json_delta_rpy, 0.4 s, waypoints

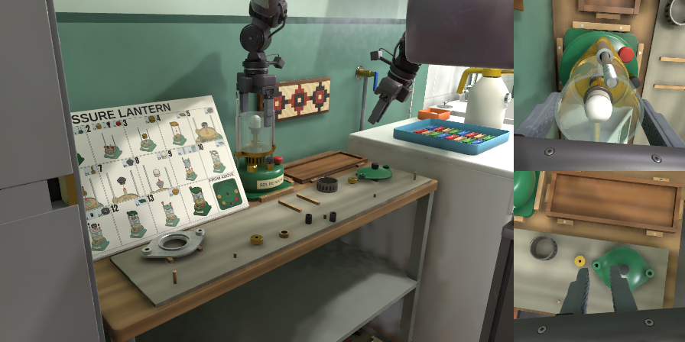R 396 -239 193, 41 9 -91, 22 -98 0, 23. L 587 31 197, 0 0 -100, -100 3 0, 88. Base. Camera -243 740 433, 72 -61 -33, -65 -76 0

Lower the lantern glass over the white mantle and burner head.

{"right": {"position": {"x": 0.1, "y": 0.1, "z": -0.1}}, "left": {"position": {"x": -0.2, "y": 0.1, "z": -0.7}, "grip": 0.93}, "base": {"forward": 0.0, "left": 0.1, "turn_left": 0.0}}
